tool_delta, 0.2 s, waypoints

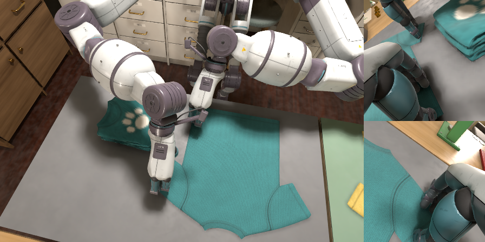R -46 672 203, -1 100 2, -21 2 -98, 43, tips 21 26 153, 30 89 154, 6 90 154. L 57 668 421, 0 100 3, 30 -3 95, 42, tips 21 -26 153, 30 -89 155, 6 -89 154. Base. Camera 694, 0 87 50, 100 0 0

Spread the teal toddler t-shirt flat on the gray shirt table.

R500500503500500500499t500501500i500500500m500500500 L500500502500500500499t500500500i500500500m500500500 B500500500
